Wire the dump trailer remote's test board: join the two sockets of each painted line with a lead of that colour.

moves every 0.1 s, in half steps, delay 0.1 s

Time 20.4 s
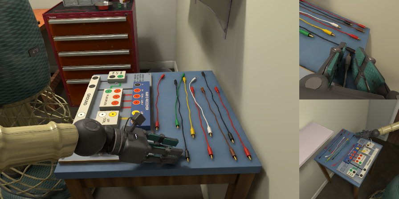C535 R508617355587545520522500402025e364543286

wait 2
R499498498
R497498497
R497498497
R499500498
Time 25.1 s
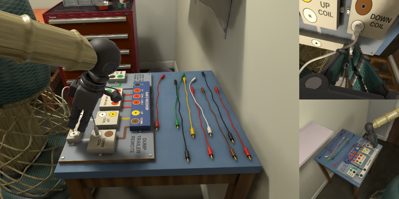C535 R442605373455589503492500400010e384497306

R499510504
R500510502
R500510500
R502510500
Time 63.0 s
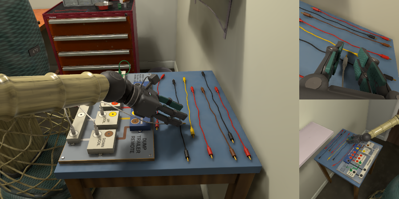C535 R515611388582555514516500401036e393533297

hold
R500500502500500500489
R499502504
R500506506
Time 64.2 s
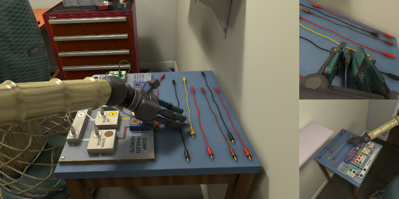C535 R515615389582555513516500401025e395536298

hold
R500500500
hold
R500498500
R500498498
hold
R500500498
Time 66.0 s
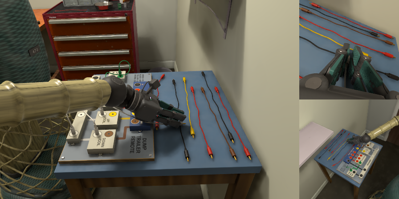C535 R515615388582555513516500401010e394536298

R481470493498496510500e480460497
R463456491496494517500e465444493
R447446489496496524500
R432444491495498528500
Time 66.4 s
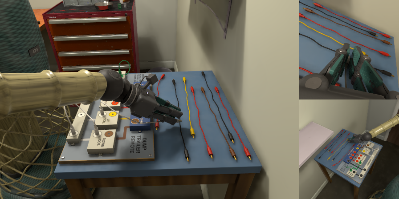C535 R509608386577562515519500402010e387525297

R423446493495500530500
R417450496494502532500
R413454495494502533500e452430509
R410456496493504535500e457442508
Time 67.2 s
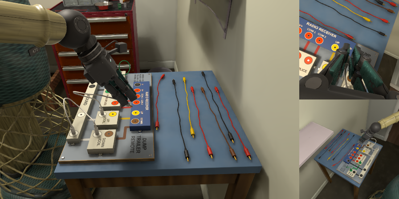C535 R472589384539592506516500401010e368498300

R403476511493506554500
R406490522492506558500
R414504532491506560500
R430532540493508560500
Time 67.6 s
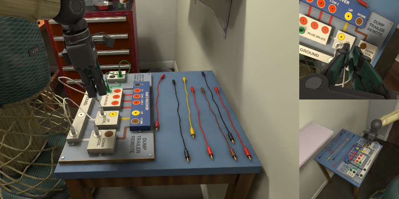C535 R451585387502600500511500401010e373489306

R448560543496512557500
R469574534497512545500
R486572521499510531500
R495554513500506516500
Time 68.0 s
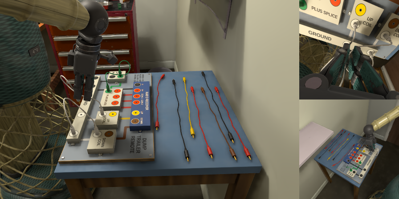C535 R442597395466594499504500400010e393490315

R500534506500504508500
R501516504
R500506502
hold
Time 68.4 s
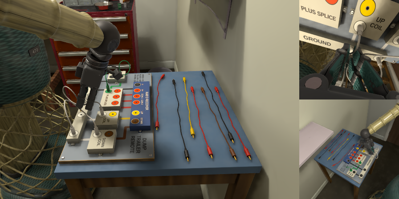C535 R442604397460592500501500400010e397492316

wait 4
R500498500
hold
hold
hold
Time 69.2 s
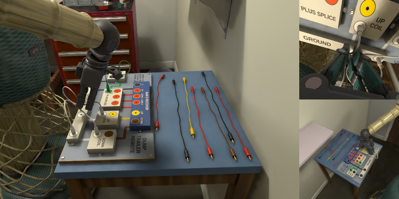C535 R442604396460592500501500400010e397492316

R500502500
R500506498
R499508498
R497510497
R499510498e503510495
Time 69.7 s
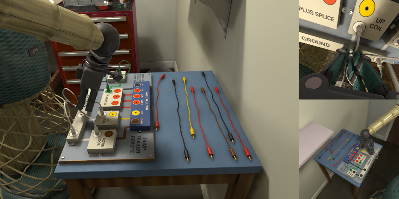C535 R442605396460592500501500400010e397493315

R500510500e505510495
R500512500
R500512500
R500512500
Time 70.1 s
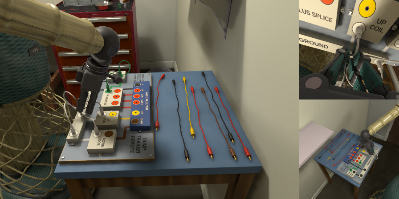C535 R441608396460592500501501400010e398495315

R500514498498500500500
R500512498
R500512498
R500514498
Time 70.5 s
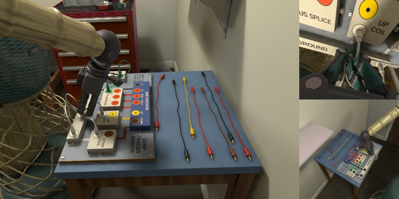C535 R441610396460591500501501400010e400496315

R500516498
R500518498
R500500500500500500500
R500500498500500498500
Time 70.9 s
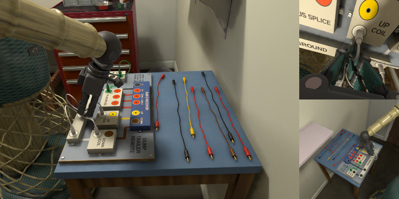C535 R441610396458591500500500400010e400496316

hold
hold
hold
hold
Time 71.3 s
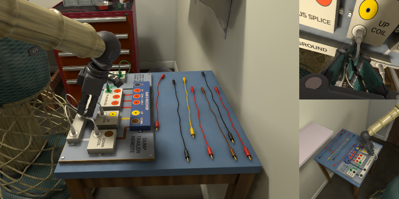C535 R441610396459591501500501400010e400496315

R500500500500500500500
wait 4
R500500500500500500510
hold
hold
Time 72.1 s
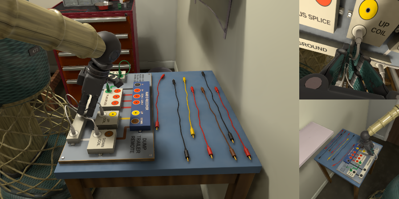C535 R441610396459591501500501400015e400496315

hold
R504488501499500498500
R511468499497500495500
R517440496499504487500
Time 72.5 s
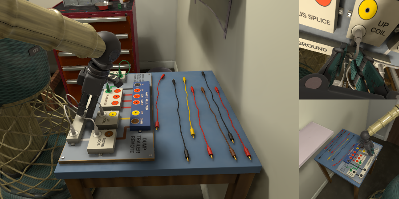C535 R442608396460592500500501400020e398494315

R524412494499512477500
R528402486498522467500
R536408478495528455500
R550428471492532451500
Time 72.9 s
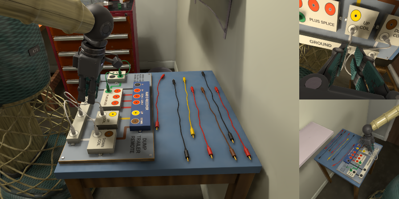C535 R448590393480598502488500401020e380485312

R565452463490536450500e439474495
R578478460487538453516e471476507
R587500458484538457500e502472523
R591512457481536460500e530466538
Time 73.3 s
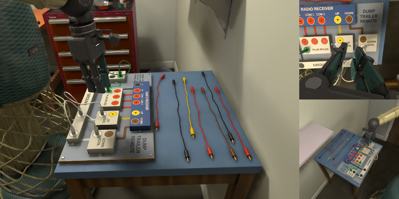C535 R462581385515599494462500407025e373479313

R593520459478536464500e552466548
R592526463477538468500e574472560
R593532465477538469500
R593534465474538471500
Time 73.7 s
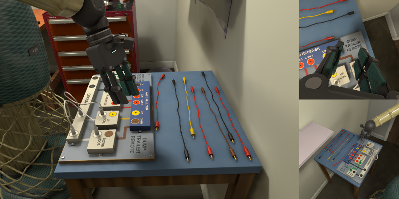C535 R482586376534590472438500422036e387473324

R595536466474540473500
R596538468471542476500
R598540471470544480500
R599542475467544482500
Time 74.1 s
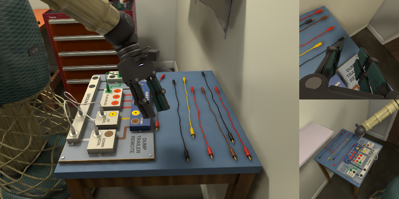C535 R503593368537575445417500444036e412475344

R596546477465546483500
R594550478464546487500
R591552481464544489500
R577550488465540491500
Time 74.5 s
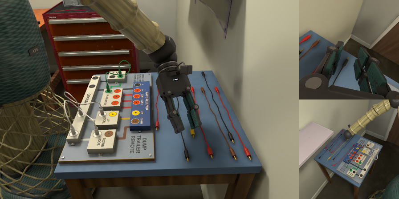C535 R524602362520555419403499476036e440491367

R559548496470534495500
R539540499476524498500
R522532501482514500500
R509520504490508500500
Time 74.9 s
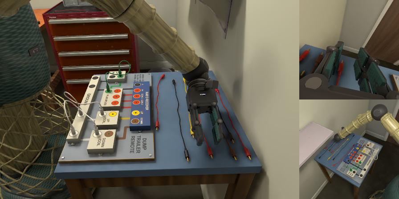C535 R535611360501537407400500498036e453509381

R503510505
hold
hold
hold
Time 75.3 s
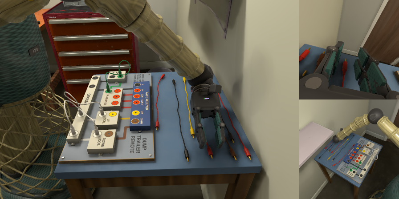C535 R536613361499534406400500501036e455511382

R500502502500498500485
R499504504500496500500
R500508508500494500500
R500508508500492500500
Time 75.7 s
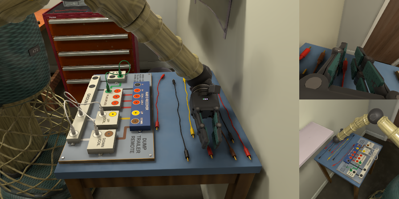C535 R536614361502534406400500498021e455511383

R498510508500492500500
R499510504
R500512500
R500512500
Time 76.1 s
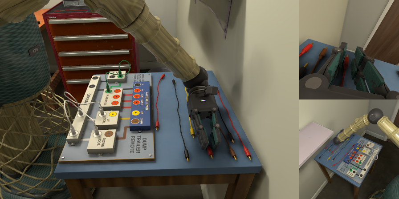C535 R536616362505534406400500495021e455511383

R500510500
R500508500
R500500500
hold
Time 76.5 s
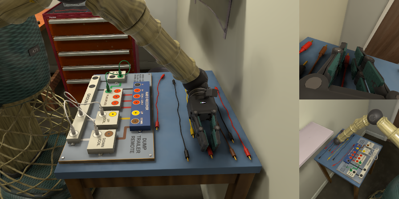C535 R536617362505534406400500495021e455512383

hold
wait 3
R500500500500500500479
hold
hold
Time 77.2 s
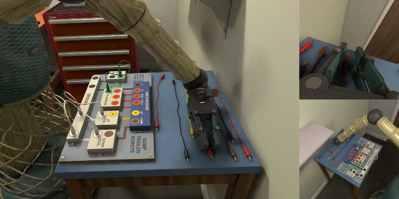C535 R536617362505534406400500495015e455512383

hold
hold
hold
R490482500508494500500
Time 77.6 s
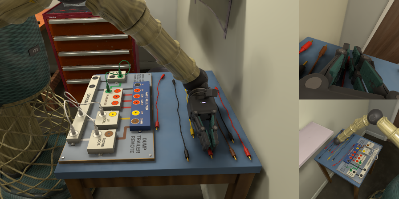C535 R536617362505534406400500495010e455512383

R476466498518488502500
R451452504534482504500
R432450516548476508500
R420456530555476512500
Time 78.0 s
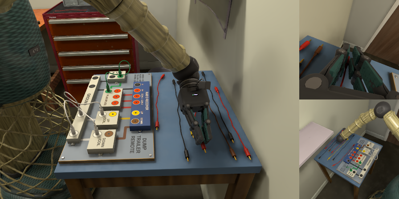C535 R527609364516555418402500481010e442494367

R416466541556476516500
R417474553557478518500
R418478564559480521500
R424482574558482523500
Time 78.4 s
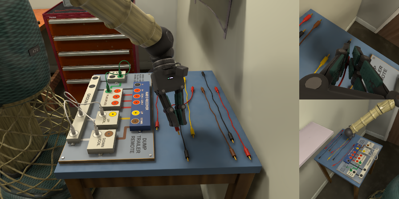C535 R509602375519585450407500464010e420485342

R430486582556484524500
R439490590555486526500
R441492597555488528500
R446496602552490530500
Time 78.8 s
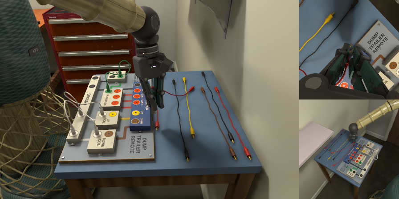C535 R495599394506599489411500454010e411491327

R452502601552490530500
R462510587547494526500
R469518566538496522500
R479520544527498517500
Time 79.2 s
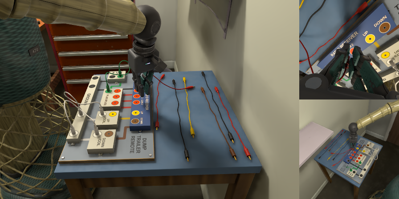C535 R486601413488597521414500450010e413504321

R487518526518500511500
R495512511511500507500
hold
hold
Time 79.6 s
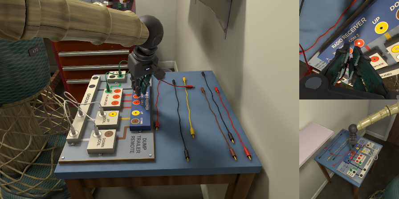C535 R485603416483594530414500449010e414509319

R500500502
hold
hold
hold
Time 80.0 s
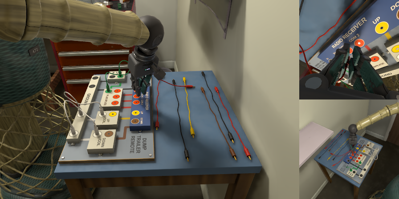C535 R485603416483594530414500449010e414509319

hold
hold
hold
hold
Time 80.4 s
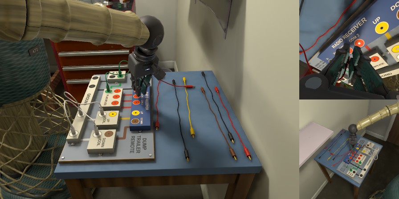C535 R485603416483594530414500449010e414509319

hold
hold
hold
hold
